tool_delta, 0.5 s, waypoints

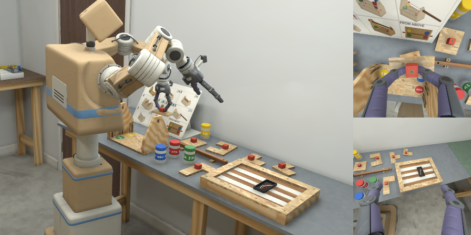R 151 395 1517, 61 73 31, 51 -6 -86, 126, tips 0 -74 146, 0 74 147. L -31 647 2132, 6 99 9, 84 0 -54, 19, tips 0 18 145, 0 -18 145. Base. Camera 1675, 2 31 95, 100 -7 0

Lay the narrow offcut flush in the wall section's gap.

R500500500500500500500 L500500500500500500485t500478489i500533483 B490369407
